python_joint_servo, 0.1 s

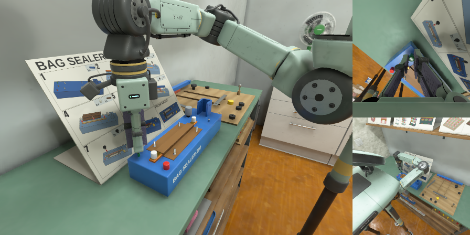R joints 30 109 -79 119 -68 90 42, 563 222 99, 0 0 -100, 76 -65 0, 11. Torso joints 608. Base. Camera 323 460 323, 46 -77 -45, -86 -51 0
arm.servo_j([0.521, 1.899, -1.372, 2.078, -1.191, 1.577, 0.726])
arm.gripper.move(0.011)
torso.move(0.608)
base.move(0.000, 0.000, 0.000)

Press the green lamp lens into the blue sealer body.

arm.servo_j([0.524, 1.899, -1.371, 2.080, -1.192, 1.576, 0.724])
arm.gripper.move(0.000)
